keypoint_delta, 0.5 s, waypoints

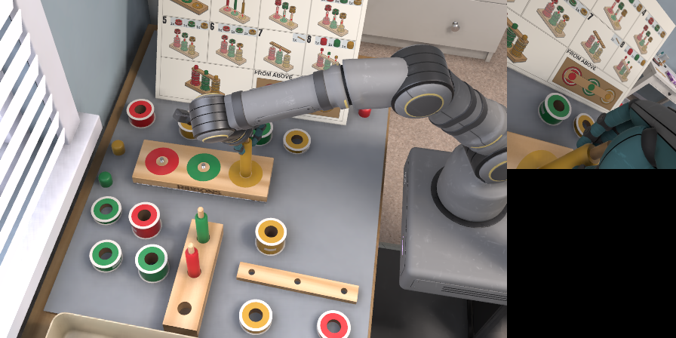R 2 954 705, -2 100 0, 62 1 78, 14, tips 11 26 104, 20 52 105, 5 53 105. Base. Camera 1848, 1 83 56, 100 -2 0

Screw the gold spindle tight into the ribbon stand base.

R497499499508501518501501485t507513496i499495498m500496499 B500500499
